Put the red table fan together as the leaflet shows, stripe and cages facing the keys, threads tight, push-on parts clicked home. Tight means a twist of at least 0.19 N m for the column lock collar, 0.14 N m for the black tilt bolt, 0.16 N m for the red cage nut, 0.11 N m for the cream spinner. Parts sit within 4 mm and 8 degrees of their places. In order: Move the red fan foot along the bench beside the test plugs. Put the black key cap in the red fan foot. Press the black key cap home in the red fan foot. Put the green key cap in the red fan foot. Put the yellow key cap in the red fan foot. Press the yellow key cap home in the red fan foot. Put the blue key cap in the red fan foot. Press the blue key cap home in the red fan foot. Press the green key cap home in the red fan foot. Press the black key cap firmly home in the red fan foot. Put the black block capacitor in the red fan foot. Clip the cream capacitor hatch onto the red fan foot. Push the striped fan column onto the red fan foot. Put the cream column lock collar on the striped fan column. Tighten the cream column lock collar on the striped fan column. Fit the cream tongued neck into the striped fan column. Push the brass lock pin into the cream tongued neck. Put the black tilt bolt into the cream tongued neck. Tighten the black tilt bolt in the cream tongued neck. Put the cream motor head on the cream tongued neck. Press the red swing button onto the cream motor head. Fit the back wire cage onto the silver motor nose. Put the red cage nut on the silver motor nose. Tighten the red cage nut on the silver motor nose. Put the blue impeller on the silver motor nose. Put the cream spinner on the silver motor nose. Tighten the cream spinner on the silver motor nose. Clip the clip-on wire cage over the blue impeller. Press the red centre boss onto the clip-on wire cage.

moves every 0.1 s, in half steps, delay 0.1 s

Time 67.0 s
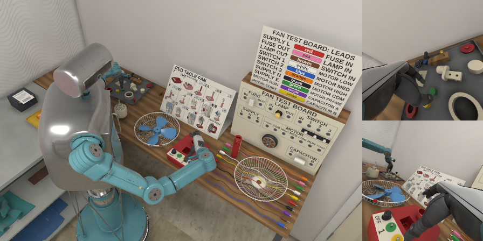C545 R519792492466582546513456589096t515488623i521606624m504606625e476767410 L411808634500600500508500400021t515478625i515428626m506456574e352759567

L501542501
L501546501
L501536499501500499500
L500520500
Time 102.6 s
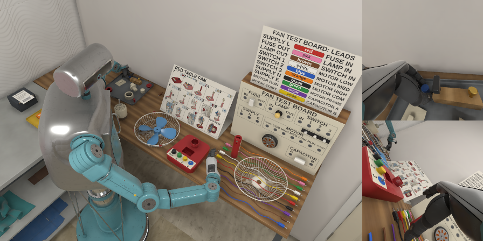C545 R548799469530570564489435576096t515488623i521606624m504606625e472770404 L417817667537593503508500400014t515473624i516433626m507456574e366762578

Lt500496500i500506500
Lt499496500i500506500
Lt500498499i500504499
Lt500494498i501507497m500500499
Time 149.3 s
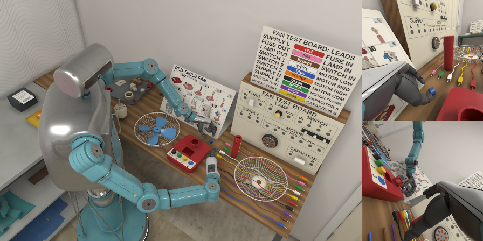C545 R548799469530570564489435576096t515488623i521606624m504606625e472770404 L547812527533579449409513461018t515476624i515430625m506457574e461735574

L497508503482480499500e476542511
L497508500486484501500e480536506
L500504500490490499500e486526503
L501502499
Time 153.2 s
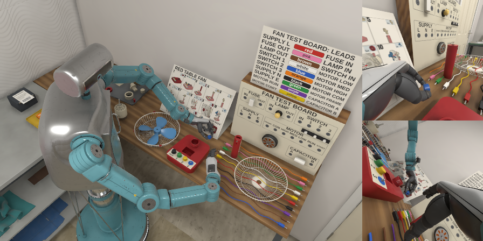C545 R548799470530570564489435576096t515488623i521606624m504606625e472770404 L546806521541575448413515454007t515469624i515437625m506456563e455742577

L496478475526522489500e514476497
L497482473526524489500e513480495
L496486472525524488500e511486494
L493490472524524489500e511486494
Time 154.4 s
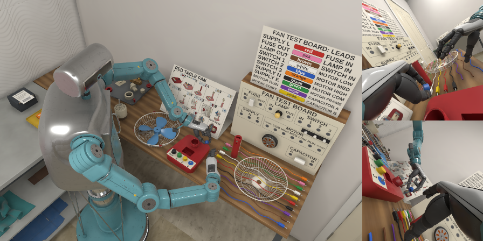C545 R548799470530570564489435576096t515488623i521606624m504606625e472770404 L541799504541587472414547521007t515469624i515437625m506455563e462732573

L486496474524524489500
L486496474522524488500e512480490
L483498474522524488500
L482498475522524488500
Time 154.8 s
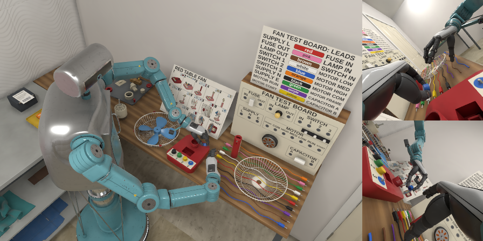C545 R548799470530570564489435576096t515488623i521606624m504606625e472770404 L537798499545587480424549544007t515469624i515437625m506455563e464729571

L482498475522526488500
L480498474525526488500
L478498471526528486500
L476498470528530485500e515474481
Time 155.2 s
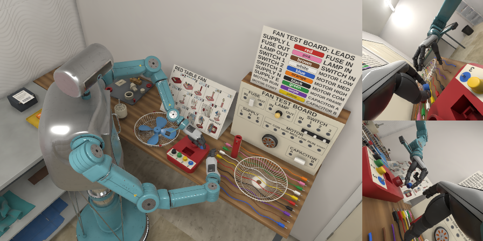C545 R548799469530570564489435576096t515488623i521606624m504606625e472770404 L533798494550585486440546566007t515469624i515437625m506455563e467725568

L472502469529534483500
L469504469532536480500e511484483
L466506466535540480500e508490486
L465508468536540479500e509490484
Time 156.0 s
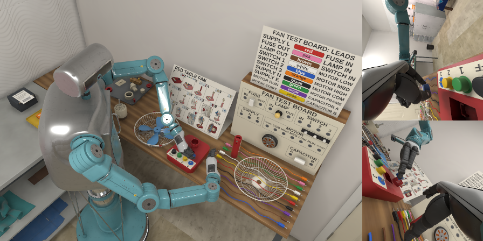C545 R548799469530570564489435576096t515488623i521606624m504606625e472770404 L521801481568573493495514599007t515469624i515437625m506455563e471721560

L488522492515518489500
L493522496511512494500
L497512497507508495500
L497506497
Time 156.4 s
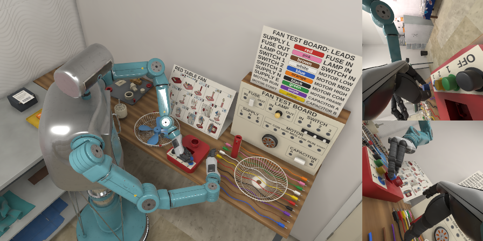C545 R548799469530570564489435576096t515488623i521606624m504606625e472770404 L519805480572569492506505600007t515469624i515437625m506455563e472722558

hold
hold
hold
L499512499499500499500
L499522499496500499500
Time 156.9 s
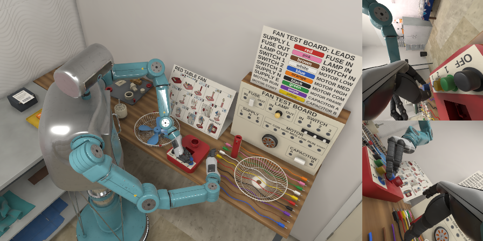C545 R548799469530570564489435576096t515488623i521606624m504606625e472770404 L519805480572569492507505600007t515469624i515437625m506455563e472724558

L500522500
L499516501
hold
L500504500
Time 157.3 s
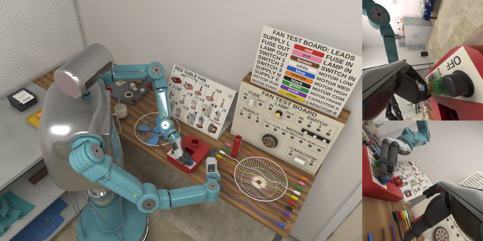C545 R548799470530570564489435576096t515488623i521606624m504606625e472770404 L519809480572568490507507600007t515469624i515437625m506455563e471728559

hold
hold
Lt501492498i501509498
Lt500497499i500503499
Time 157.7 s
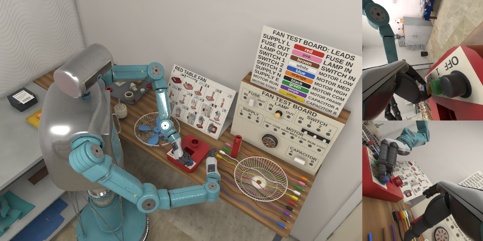C545 R548799469530570564489435576096t515488623i521606624m504606625e472770404 L519810480572568490507507600007t515469624i515437625m506455563e471728559

Lt500501500i500499500
Lt500501500i500499500
Lt500502500i500498500
Lt500502500i500498500
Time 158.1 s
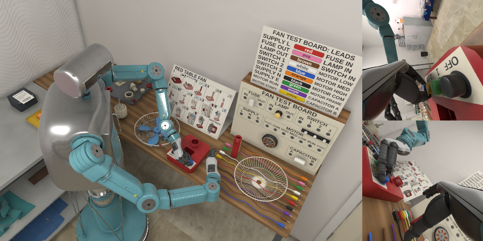C545 R548799469530570564489435576096t515488623i521606624m504606625e472770404 L519810480572568490507507600010t514470624i515435626m506455563e471728559

Lt501506500i500495500m500500502
Lt501507500m500502504
Lt501507500m500501507
Lm500501507
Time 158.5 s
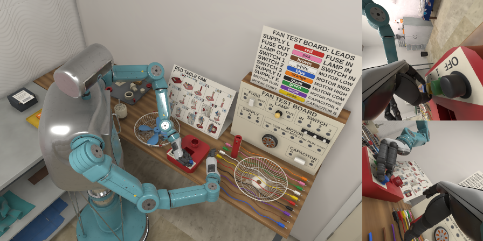C545 R548799469530570564489435576096t515488623i521606624m504606625e472770404 L519810480572568490507507600016t514475624i515430626m506457566e471728559

Lm500500503
Lt502503501m500500502
Lt502502501m500500502
hold
Lm500500502
L500498500m500499502
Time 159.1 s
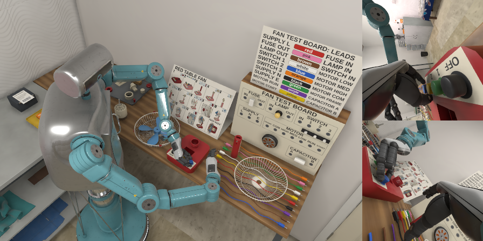C545 R548799469530570564489435576096t515488623i521606624m504606625e472770404 L519810480572568490507507600019t515477624i515430626m506457573e471728559

L500478500
L501458501499498501500
L504464498496488504500t500499500
L506482497492478509500t499499500
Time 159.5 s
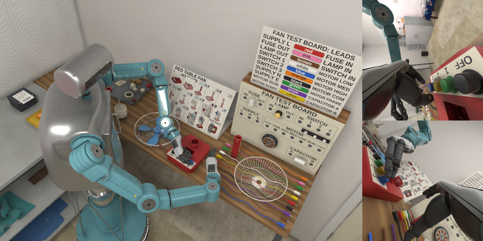C545 R548799470530570564489435576096t515488623i521606624m504606625e472770404 L519804480572569492503508600020t516479625i515430626m506457574e471723559

L506492497489474512500
L506494497486472512500t499499500e499510499
L506496497485470513500
L507496498486470515500
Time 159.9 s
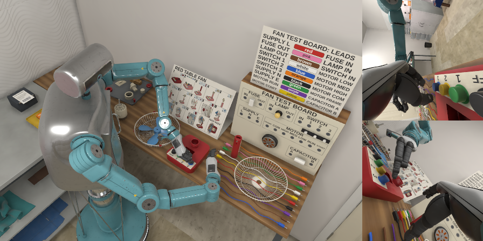C545 R548799469530570564489435576096t515488623i521606624m504606625e472770404 L520802480566576500481517597019t515477625i515430626m506457574e472724558

L507498495488470513500
L507498495488470513500
L507496498488472513500
L508496500488470513500
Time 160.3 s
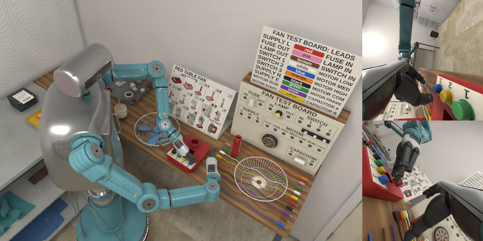C545 R548799469530570564489435576096t515488623i521606624m504606625e472770404 L521802479556582506458522588019t515477625i515430626m506457574e472725556

L507498498488470513500
L508498497488470513500
L508498497486470512500e505504486
L507498498486470512500e504504487
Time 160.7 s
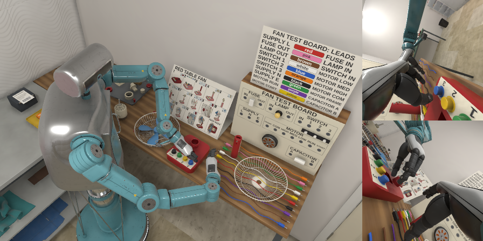C545 R548799470530570564489435576096t515488623i521606624m504606625e472770404 L523802479546588509437525574019t515477625i515430626m506457574e473726553

L508498500488472513500e500516494
L507498498488472513500e496530496
L507500498488470513500
L508498500488470513500
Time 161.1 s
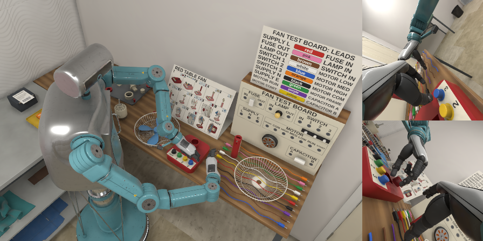C545 R548799469530570564489435576096t515488623i521606624m504606625e472770404 L524802479535593510420524556019t515477625i515430626m506457574e472730552

L508500500488470513500
L508500500488470513500
L508502500488470513500
L506502500489472512500
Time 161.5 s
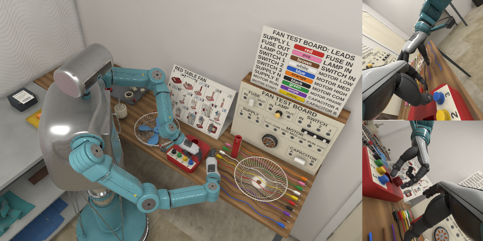C545 R548799469530570564489435576096t515488623i521606624m504606625e472770404 L525802479523597507408519534019t515477625i515430626m506457574e473733550

L506504500491478510500
L506504500492484506500
L504504501494488503500e501500493
L501502499497494503500
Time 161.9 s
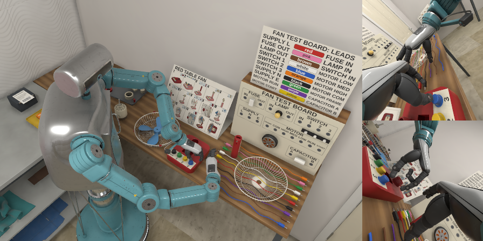C545 R548799469530570564489435576096t515488623i521606624m504606625e472770404 L526803479516599504403515520019t515477625i515430626m506457574e473735548

hold
L500500500
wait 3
L500506500
L500514500
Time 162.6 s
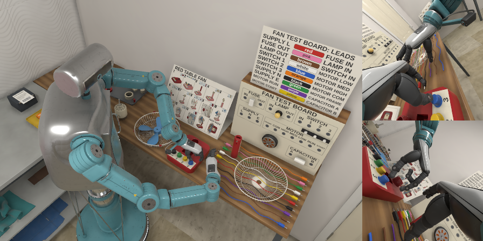C545 R548799469530570564489435576096t515488623i521606624m504606625e472770404 L526803478516599504403515520019t515477625i515430626m506457574e473734547

L500518500
L500516500
hold
hold
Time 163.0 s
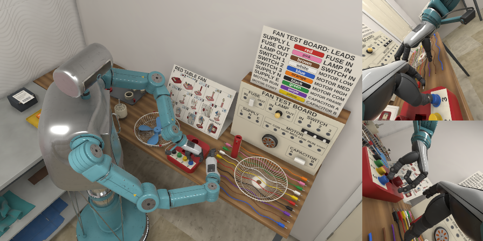C545 R548799469530570564489435576096t515488623i521606624m504606625e472770404 L526805478516599504403515520019t514477624i515430626m506457574e473735547

L500514503t502500500
hold
hold
L501516501t503501500
hold
L500518500
Lt504500501
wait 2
L501518501
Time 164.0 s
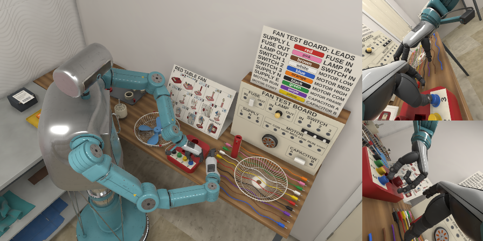C545 R548799470530570564489435576096t515488623i521606624m504606625e472770404 L526805478515599504403514520019t513477624i515430626m506457574e473736547

Lt505500502
Lt506500502
Lt506500501
L499516501
L497502503t507500500
L492484506
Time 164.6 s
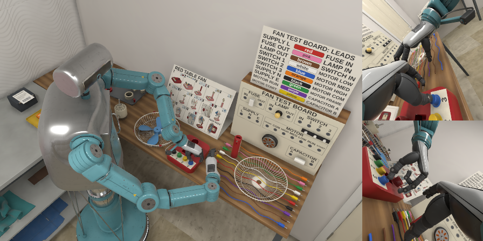C545 R548799470530570564489435576096t515488623i521606624m504606625e472770404 L526805478515599504403514520018t514476625i515430626m506457574e473735547

L475482518
L458488534t497500500e490490543
L449498543t495500500e487494550
L451502542e484498547
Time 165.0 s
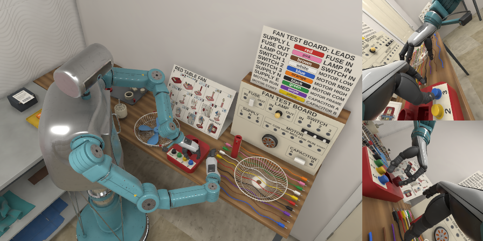C545 R548799469530570564489435576096t515488623i521606624m504606625e472770404 L519802483516599504403515520019t518477625i515430626m506457574e471734555

L459506533e485502537
L473508524
L485508513
L492506506
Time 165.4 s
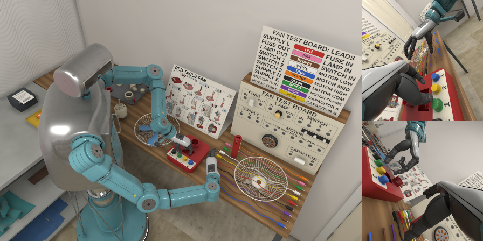C545 R548799469530570564489435576096t515488623i521606624m504606625e472770404 L512803490516599504403515520019t515477625i515430626m506457574e468734561

hold
hold
hold
L500506500
L500512500
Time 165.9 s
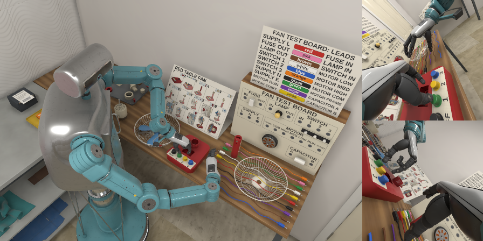C545 R548799469530570564489435576096t515488623i521606624m504606625e472770404 L511804490516599504403515520019t515477625i515430626m506457574e468735562

L501516499
L500520500t500500499
L501520501
Lt502500500
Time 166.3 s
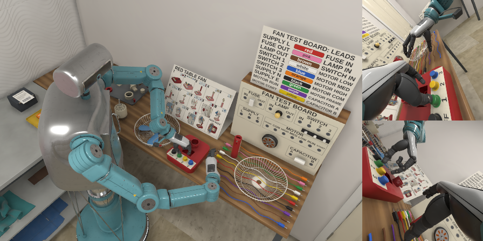C545 R548799469530570564489435576096t515488623i521606624m504606625e472770404 L511804490516599504403515520018t513477624i515430626m506457574e468736561

hold
Lt503500501
L500516503
L499506501500496500500
L496494502499490501500t504500501
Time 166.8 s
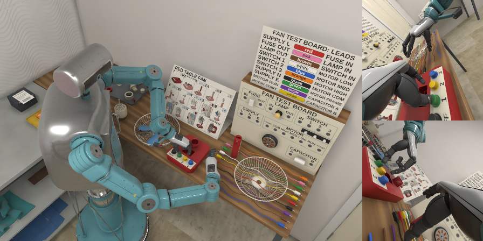C545 R548799470530570564489435576096t515488623i521606624m504606625e472770404 L511804490515599504403514519018t514477624i515430626m506457574e468735561

L490492502496476504500e504502490
L486496503493464510500t501500500e505508483
L485502505493458513500t499500500e503514481
L485504508493456513500t498500500e502518480
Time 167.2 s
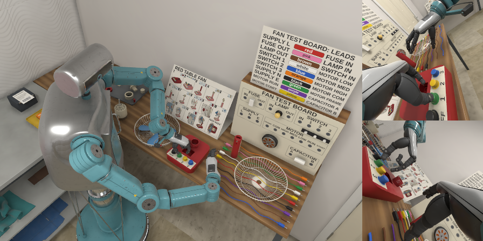C545 R548799469530570564489435576096t515488623i521606624m504606625e472770404 L508804491508600503400508499019t517477625i515430626m506457574e469737558

L486506503495464512500
L490510502496476510500
L494516503499488504500
L499520501
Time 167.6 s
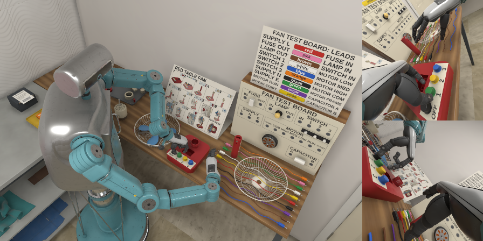C545 R548799469530570564489435576096t515488623i521606624m504606625e472770404 L506805491500600500403500476019t515477625i515430626m506457574e468741556

L500518500500500500500
L500510500
L500504500
L500502500
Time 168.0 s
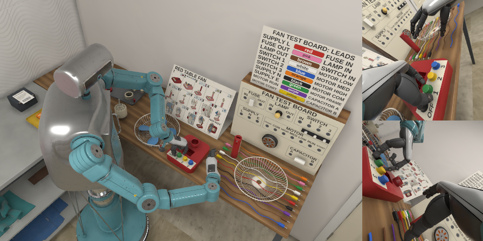C545 R548799469530570564489435576096t515488623i521606624m504606625e472770404 L505808491500600500403500475019t515477625i515430626m506457574e468742555

hold
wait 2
Lt500494500i500506500
hold
Lt500494500i500507500
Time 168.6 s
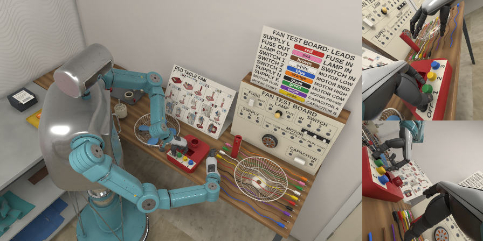C545 R548799469530570564489435576096t515488623i521606624m504606625e472770404 L505809491500600500403500475015t515474625i515433626m506457574e468742555

Lt500495500i501507500
Lt500495500i501507500
Lt500497499i501505499
Lt500492497i501510496m500500498
